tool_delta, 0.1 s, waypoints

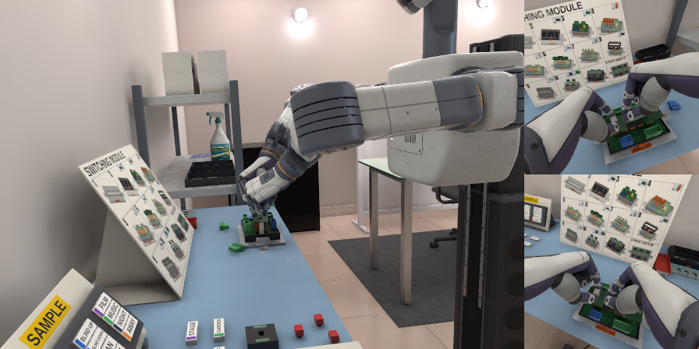R -27 261 999, 14 86 -49, -99 8 -14, 0, tips 16 39 124, 17 50 125, 6 44 66, -10 42 59, -21 41 54. L -21 270 967, -7 90 44, 99 0 15, 0, tips 16 -37 124, 16 -58 126, 7 -45 63, -10 -43 56, -22 -42 51. Base. Camera 351, -1 18 98, 100 6 0

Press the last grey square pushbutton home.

R495499508501499501500t500507498i500496499m500500501r500500501l500500500 L498499505499500503500t504464481i508539476m500500500r500500500l501500500 B500500500
